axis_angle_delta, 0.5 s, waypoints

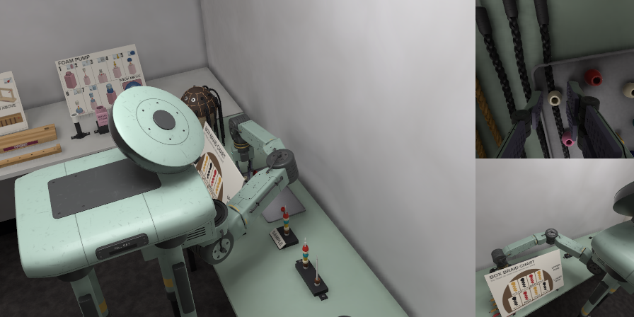R 537 522 808, 0 0 -100, 98 -18 0, 29. Base. Camera -27 -1117 2096, 26 78 -57, 93 -37 -9

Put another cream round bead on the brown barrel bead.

position: 0.0 0.0 0.0; gripper: 0.0
base: 0.0 0.0 0.0
